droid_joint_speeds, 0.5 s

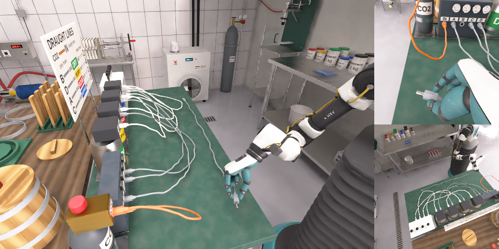R joints -4 26 127 11 -73 68, 458 -301 907, 36 40 -85, 74 -67 0, 4, tips 15 33 124, 16 59 125, 7 45 62, -10 42 56, -22 42 51. Torso joints 344. Base. Camera 807 -86 1444, -49 -67 -56, -80 59 -1

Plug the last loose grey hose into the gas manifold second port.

[0.00, 0.01, -0.02, 0.01, 0.01, 0.01, 1.00, 0.000, 0.000, 0.000, 0.000, 0.000, 0.000, 0.000, 0.000, 0.000, 0.000, 0.000, 0.000, 0.000, 0.000, 0.000, 0.000, 0.019, -0.015, 0.000]
